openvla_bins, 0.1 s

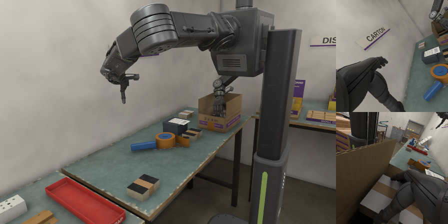R 357 11 1376, 34 94 8, -57 27 -77, 81, tips 17 -15 101, 23 86 105, 4 94 105, -10 94 100, -24 85 88. L -182 -75 925, 2 79 61, 7 61 -79, 81, tips 12 29 91, 18 -107 92, 3 -108 94, -11 -108 90, -25 -103 72. Base. Camera 531, -4 -95 -30

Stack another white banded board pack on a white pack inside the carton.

128 128 128 128 128 128 247 128 128 128 128 128 128 128 128 128 128 128 128 128 128 128 128 128 128 128 128 128 255 128 128 128 128 128 128 128 128 128 128 128 128 128 128 128 128 128 128
